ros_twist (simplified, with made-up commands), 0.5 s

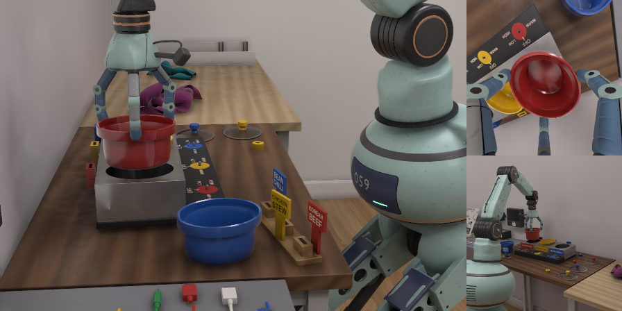R 519 -35 173, 1 0 -100, 98 19 1, 111, tips 0 -64 147, 55 31 147, -55 31 147. Base. Camera 833 955 456, -43 -85 -32, -89 45 0

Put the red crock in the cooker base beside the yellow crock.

twist: {linear: {x: -0.007, y: -0.008, z: -0.002}, angular: {x: 0.00, y: -0.01, z: 0.02}}
gripper: {position: 0.096}
thumb: {thumb_x: 0.000, thumb_y: 0.000, thumb_z: 0.000}
index: {index_x: 0.000, index_y: 0.000, index_z: 0.000}
middle: {middle_x: 0.001, middle_y: 0.002, middle_z: 0.000}
cmd_vel: {linear: {x: 0.000, y: 0.000}, angular: {z: 0.000}}
